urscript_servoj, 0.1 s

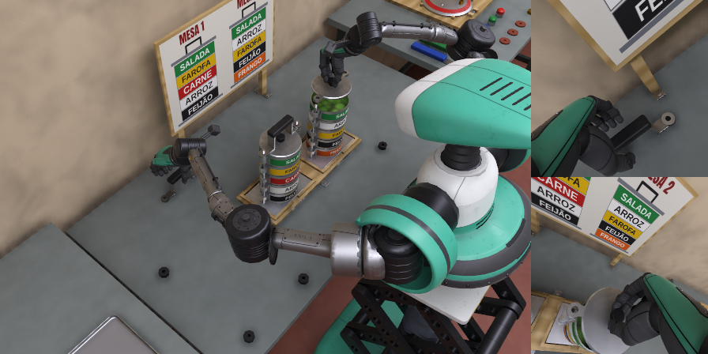R joints 102 57 -71 118 70 -99 73, 491 -193 276, -7 5 -100, 96 -28 -8, 16, tips 15 30 125, 20 60 126, 3 61 126, -12 54 122, -27 55 109. L joints 87 30 -86 56 62 -50 34, 726 203 58, 0 0 -100, -100 2 0, 50, tips 15 -14 125, 21 -80 125, 4 -79 125, -13 -80 121, -27 -81 109. Torso joints 218. Base. Camera -93 790 1201, 41 -50 -76, -77 -64 0
servoj([1.7730, 0.9990, -1.2360, 2.0663, 1.2224, -1.7228, 1.2721]) # right
rq_move(214) # right
set_thumb([0.015, 0.030, 0.125]) # right
set_index([0.020, 0.060, 0.126]) # right
set_middle([0.003, 0.061, 0.126]) # right
set_ring([-0.012, 0.054, 0.122]) # right
set_little([-0.027, 0.055, 0.109]) # right
servoj([1.5148, 0.5187, -1.4980, 0.9822, 1.0900, -0.8704, 0.5937]) # left
rq_move(121) # left
set_thumb([0.015, -0.014, 0.125]) # left
set_index([0.021, -0.080, 0.125]) # left
set_middle([0.004, -0.079, 0.125]) # left
set_ring([-0.013, -0.080, 0.121]) # left
set_little([-0.027, -0.081, 0.109]) # left
set_torso([0.218])
set_base([0.000, 0.000, 0.0000])

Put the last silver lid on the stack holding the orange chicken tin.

servoj([1.7644, 1.0022, -1.2402, 2.0705, 1.2147, -1.7151, 1.2750]) # right
rq_move(253) # right
set_thumb([0.016, 0.047, 0.120]) # right
set_index([0.020, 0.048, 0.122]) # right
set_middle([0.004, 0.055, 0.123]) # right
set_little([-0.027, 0.056, 0.109]) # right
rq_move(122) # left
set_thumb([0.015, -0.013, 0.124]) # left
set_ring([-0.013, -0.079, 0.121]) # left
set_little([-0.027, -0.082, 0.109]) # left
set_base([0.000, 0.000, -0.0001])
